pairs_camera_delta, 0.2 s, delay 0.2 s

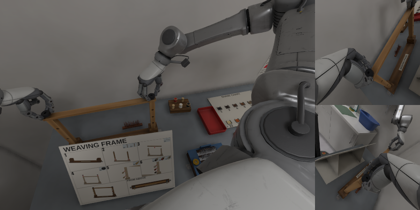R -26 -42 601, 1 65 76, -85 40 -33, 22, tips 15 31 134, 26 69 136, 6 69 135, -12 46 60. L -435 31 535, 0 66 75, -29 72 -63, 21, tips 15 -32 134, 26 -70 135, 6 -68 135, -11 -47 60. Base. Head -34 49. Camera 734, 0 -66 -75

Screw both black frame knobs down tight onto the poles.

R: position x=+0 y=-1 z=-2 rotation rx=+0.0 ry=+20.6 rz=+25.7 grip=-15 thumb thumb_x=+1 thumb_y=+17 thumb_z=-5 index index_x=-1 index_y=-9 index_z=-3 middle middle_x=+0 middle_y=-9 middle_z=-4 ring ring_x=+0 ring_y=+0 ring_z=+0 | L: position x=+0 y=+0 z=-1 grip=-15 thumb thumb_x=+2 thumb_y=-21 thumb_z=-7 index index_x=-2 index_y=+12 index_z=-4 middle middle_x=+0 middle_y=+9 middle_z=-3 ring ring_x=+0 ring_y=+0 ring_z=+0 | base forward=+0 left=+0 turn_left=+0.0
